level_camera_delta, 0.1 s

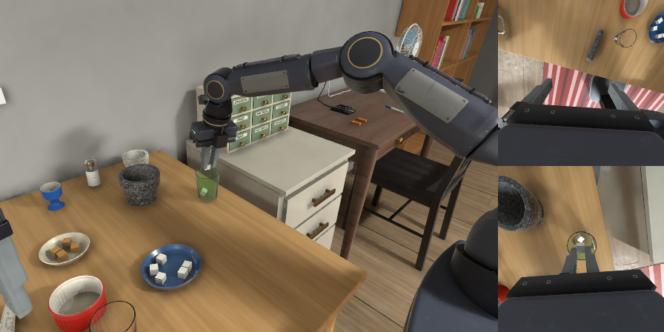R -93 411 761, -17 98 12, 82 8 57, 15. L -200 209 113, 0 100 0, 55 0 84, 110. Base. Camera 529, 2 48 88, 100 -4 0

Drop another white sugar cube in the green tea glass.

R500503500500500500496 L500500500 B500500500
